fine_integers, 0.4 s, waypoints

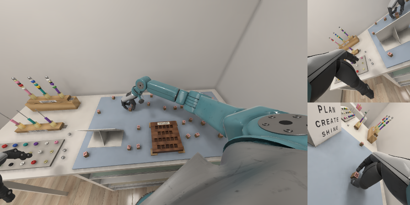R 596 -183 34, 0 0 -100, 68 74 0, 15, tips 15 26 124, 15 68 125, 6 44 74. L 427 256 161, 0 0 -100, -98 20 0, 96, tips 15 12 123, 21 -106 124, 4 -106 125. Base. Head -35 45. Camera 126 -47 551, 58 -41 -71, -57 -82 0
59608,-18300,3438,11388,29251,4,1513,1485,2566,12402,1535,6789,12506,626,4370,7413,42747,25604,16050,-19855,24337,72,9600,1514,1197,12310,2120,-10566,12424,412,-10620,12530,0,0,0,-6108,7850

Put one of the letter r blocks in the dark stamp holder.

59609,-18300,3438,11395,29240,10,752,1496,3132,12403,1543,6273,12513,618,4390,7465,42751,25606,16048,-19854,24337,73,9600,1515,1196,12310,2120,-10565,12424,412,-10618,12530,1,0,0,-6089,7848
